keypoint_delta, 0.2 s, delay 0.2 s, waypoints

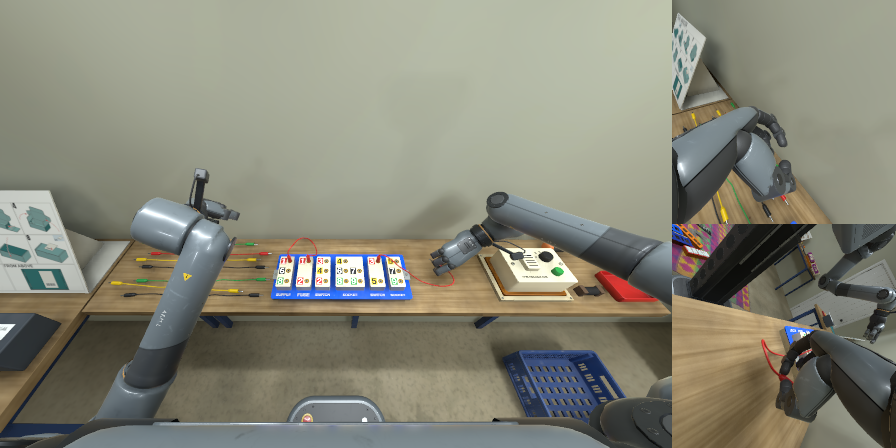R 308 591 365, -27 93 26, -82 -9 -56, 0, tips 16 36 107, 25 57 109, 6 45 64, -13 42 57. L -269 398 400, 41 70 59, 89 -16 -43, 9, tips 17 -28 107, 26 -64 109, 6 -44 75, -13 -40 67. Base. Head 0 48. Camera 626, 0 74 67, 100 0 0

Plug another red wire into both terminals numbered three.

R505524516485501482493501474t503506497i499493496m500500500r500499501 L500501501497500501505498498t500500500i500500500m500500500r500500500 B500500500 E499501
